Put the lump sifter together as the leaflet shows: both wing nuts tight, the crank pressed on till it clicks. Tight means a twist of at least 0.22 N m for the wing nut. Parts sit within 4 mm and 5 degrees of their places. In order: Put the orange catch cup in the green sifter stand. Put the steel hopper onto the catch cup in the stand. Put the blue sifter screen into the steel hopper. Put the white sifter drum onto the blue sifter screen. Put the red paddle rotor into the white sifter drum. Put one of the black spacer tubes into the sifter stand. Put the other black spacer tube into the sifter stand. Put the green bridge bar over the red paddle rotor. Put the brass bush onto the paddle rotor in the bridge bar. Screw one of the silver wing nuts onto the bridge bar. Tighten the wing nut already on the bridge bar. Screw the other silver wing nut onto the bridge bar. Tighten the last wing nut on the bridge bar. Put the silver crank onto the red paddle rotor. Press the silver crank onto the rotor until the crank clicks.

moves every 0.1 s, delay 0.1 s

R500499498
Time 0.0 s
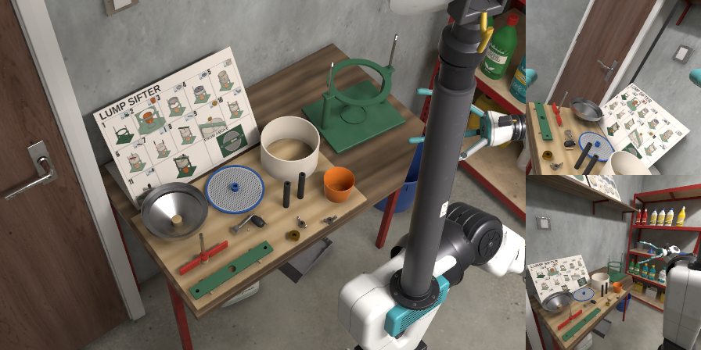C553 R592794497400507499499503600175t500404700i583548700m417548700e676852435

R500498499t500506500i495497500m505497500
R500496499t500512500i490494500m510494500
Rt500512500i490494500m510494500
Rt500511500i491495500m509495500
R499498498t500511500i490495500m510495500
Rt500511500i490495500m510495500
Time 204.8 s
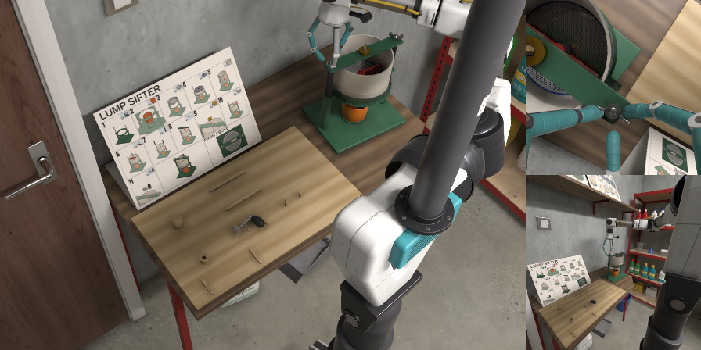C553 R546812575500600500414500449025t500481699i517510700m484509700e621739520

R505499501500580500500
R506499500500580500500
R506499499500580500500t500499500
R506499497500580499500
R505499496500580500500e505500498
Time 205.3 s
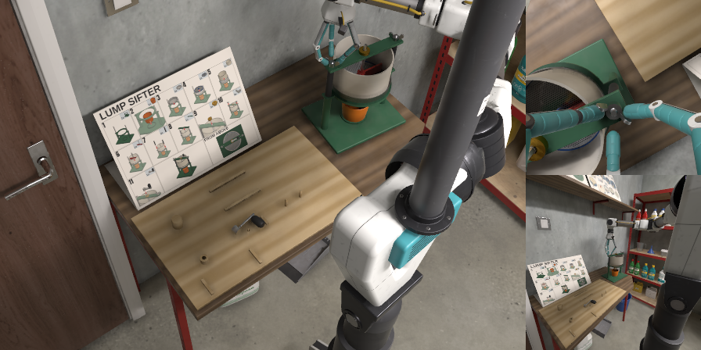C553 R549812576500600500416500555024t500482699i517510700m484509700e622740520

R505499495500580500500t500498501
R504499494500580500500
R503499493500580500500t500497501
R502499492500580500500i499500500
R500498492500580500500
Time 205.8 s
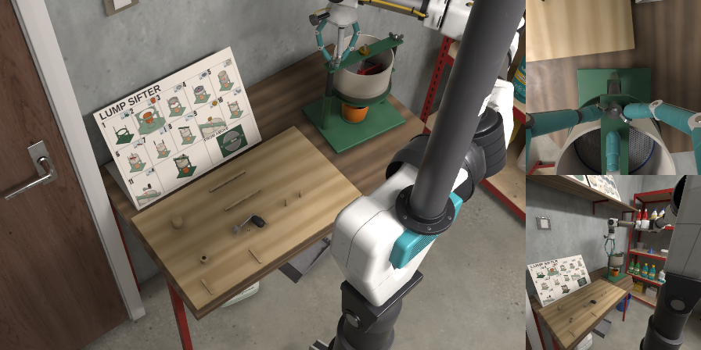C553 R551813574500600500513500599025t500481700i517510700m484509700e624740519

R499498492500580500500e502502499
R498498493500580500500e502501499
R497498493500580500500i498500500e500501500
R496498494500576500500e499503500
R497499495500555500500t500499500e497503501
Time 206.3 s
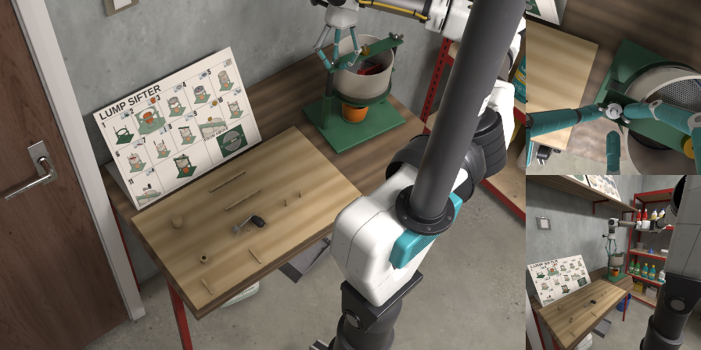C553 R550812572500600500597500522026t500480700i517509700m484509700e625741518

R498499497500531500500
Ri497500499
hold
Rt500501500
hold
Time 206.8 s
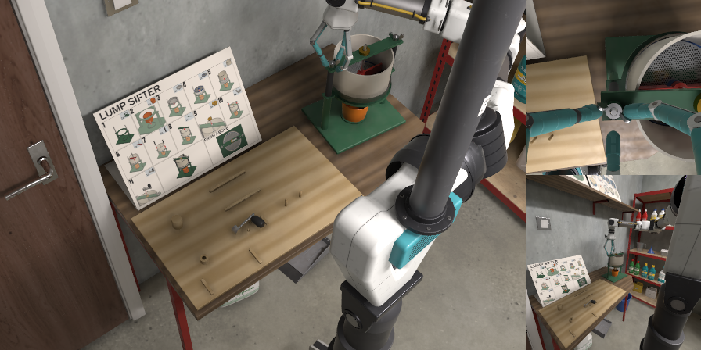C553 R549813571500600500600500495026t500480700i517509700m484509700e625742518

R501495499500488500500
R502490500500466500500
R503486501500445500500
R502485503501433500500i499500500
R501488504501428500500i501500500
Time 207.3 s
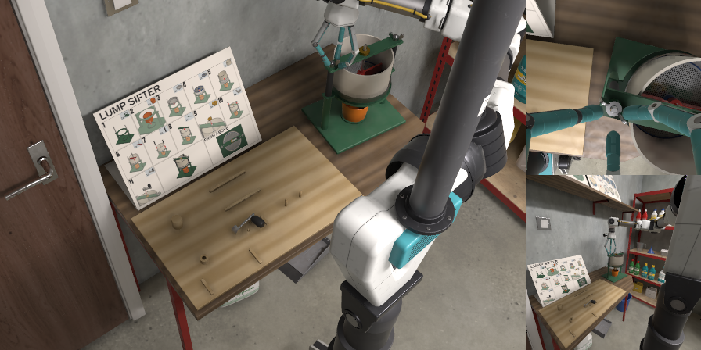C553 R550810572500600500591500542024t500481700i515510699m484509700e625741518

R499493505500427500500e495495503
R498496504500427500500e495495503
R496498503500427500500i501500500
R496498502500426500500
R495498500500426500500
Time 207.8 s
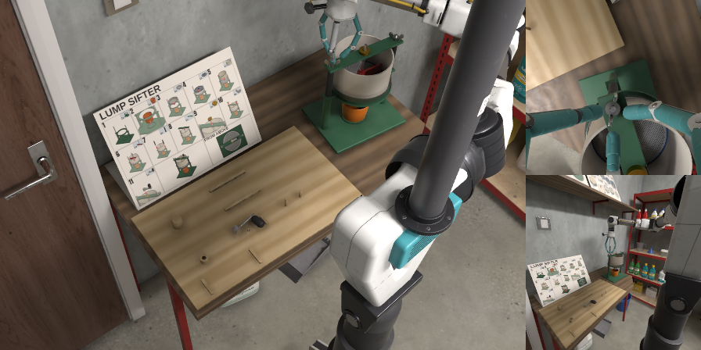C553 R550808574500600500522500598025t500481700i516510699m484509700e624739519

R495498499500426500500
R494499497500427500500
R495499496501427500500e498498501
R496499494501427500500e500495501
R498498494500426501500
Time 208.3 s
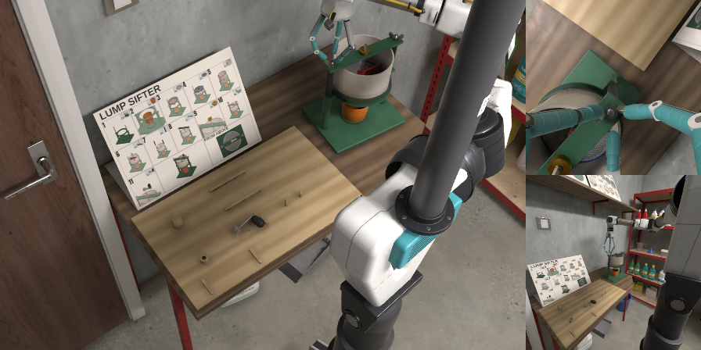C553 R548808574500600500421500561025t500481700i516510699m484509700e622739520

R500498493500426500500
R501498493500426500500
R502499493500427500500
R503499494500427500500
R505499495500427500500
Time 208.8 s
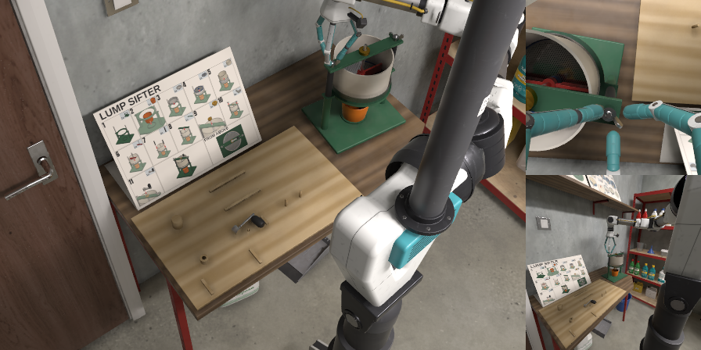C553 R548808572500600500407500464025t500481700i516510699m484509700e624738519

R506498497500426500500e505494499
R507498498500426500500
R505502499500439500500
R503510499500461500500
R500514498500494500500
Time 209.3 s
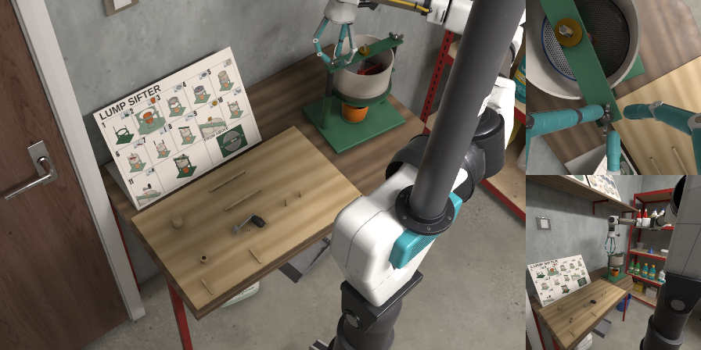C553 R550809572500600500467500405025t500481700i516510699m484509700e626736519

R498511497500528500500
R496506496501553500500
R495501496501567500500
R494500497500571500500
R494499498500573500500e496502501
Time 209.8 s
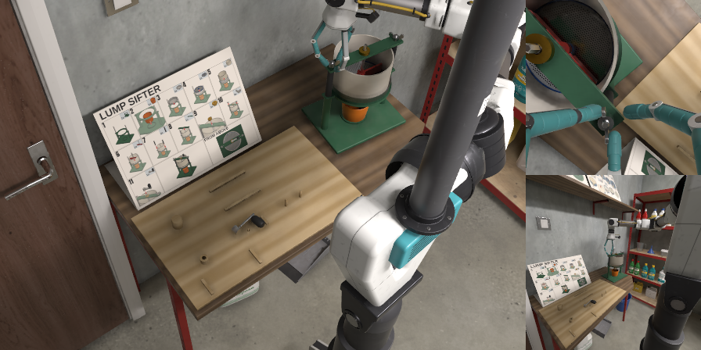C553 R549812571500600500421500439025t500480700i516510699m485510700e625739519

R495499499500573500500m499499500
R495499500500573500500
R496499501500573500500t500502499m498499500
R496499502500573500500
R497499503500574500500m498498500
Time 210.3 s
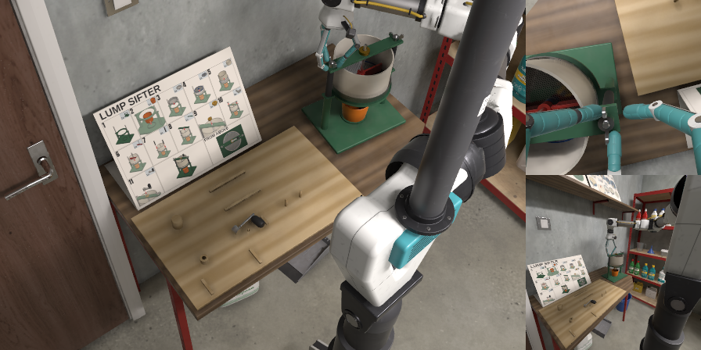C553 R547813572500600500403500526025t500481699i516510699m484510699e623739519

R498498503500574500500e494502502
R499499504500574500500
R500498504500573500500
R502499504500573500500
R503499503500573500500m498497500
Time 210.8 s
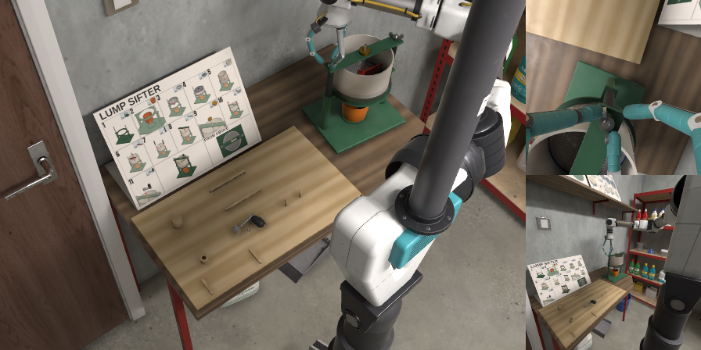C553 R546813574500600500482500598025t500481699i516510699m484510699e621741520

R504499502500573500500e500502500
R504499501500573500500e502501499
R505498501500573500500t500500501
R505498500500573500500
R506498498500573500500
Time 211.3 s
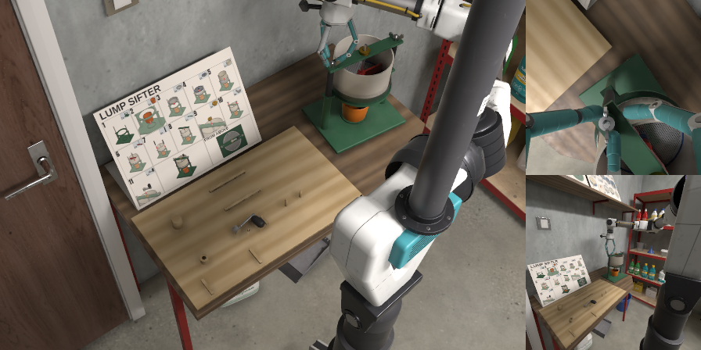C553 R548813576500600500567500574024t500481700i516510699m484510699e621742520

R506499497500574499500m497497501
R505499496500561499500t500500499
R502498497500540500500
hold
Rm496499500
